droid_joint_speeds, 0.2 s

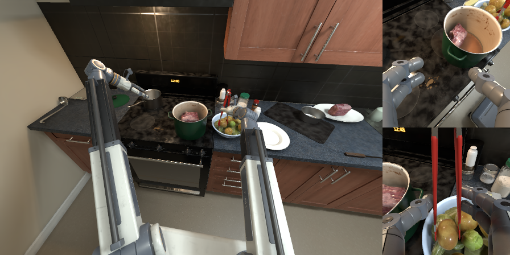R joints 0 97 107 29 -36 54, 785 -99 241, 86 29 -41, 34 -94 5, 30, tips 0 -23 146, 12 23 147, -12 25 147. L joints 33 110 269 46 -98 26, 712 387 332, 47 -54 -70, -71 -70 8, 60, tips 0 39 145, 12 -38 147, -12 -38 147. Torso joints 679. Camera 44 13 740, 72 10 -69, 14 -99 0

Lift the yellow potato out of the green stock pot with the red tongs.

[0.00, 0.00, 0.000, 0.00, 0.00, 0.00, 0.88, 0.000, 0.000, 0.000, 0.000, 0.000, 0.000, 0.000, 0.000, 0.000, 0.00, 0.00, 0.000, 0.00, 0.00, 0.00, 0.52, 0.000, 0.000, 0.000, 0.000, 0.000, 0.000, 0.000, 0.000, 0.000, 0.000]
